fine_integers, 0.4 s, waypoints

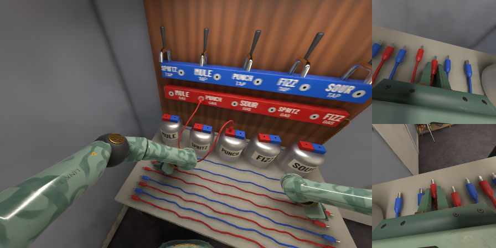R 243 -548 20, -24 -75 -61, -95 30 -1, 14. L 466 144 18, 25 75 -61, 95 -31 1, 14. Base. Camera 137 -2 613, 72 -1 -69, -2 -100 0
24309,-54764,1981,13677,-18770,6764,1441,46561,14381,1827,-19649,-14334,-9792,1439,0,0,0

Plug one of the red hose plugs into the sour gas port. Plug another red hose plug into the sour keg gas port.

26750,-53554,11827,10785,-23708,6745,33,46580,11323,11395,-23366,-12872,-11324,3,-8,4,2
